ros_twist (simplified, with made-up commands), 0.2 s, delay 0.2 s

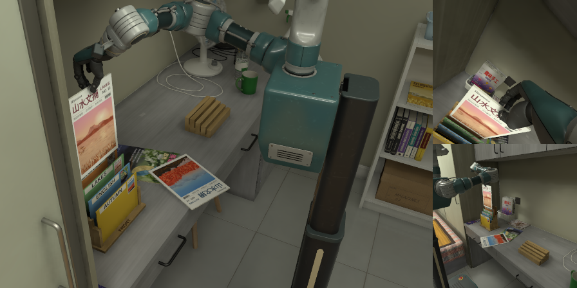R 572 68 1239, 9 -3 -100, 99 -9 9, 1, tips 15 38 124, 24 55 125, 6 54 126, -10 43 56, -22 42 51. Base. Camera -4 965 1808, 20 -79 -58, -96 -28 6

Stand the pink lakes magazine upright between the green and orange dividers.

twist: {linear: {x: 0.011, y: -0.004, z: -0.059}, angular: {x: 0.00, y: 0.00, z: 0.00}}
gripper: {position: 0.000}
thumb: {thumb_x: 0.000, thumb_y: 0.000, thumb_z: 0.000}
index: {index_x: 0.000, index_y: 0.000, index_z: 0.000}
middle: {middle_x: 0.000, middle_y: 0.000, middle_z: 0.000}
ring: {ring_x: 0.000, ring_y: 0.000, ring_z: 0.000}
little: {little_x: 0.000, little_y: 0.000, little_z: 0.000}
cmd_vel: {linear: {x: 0.000, y: 0.000}, angular: {z: 0.00}}
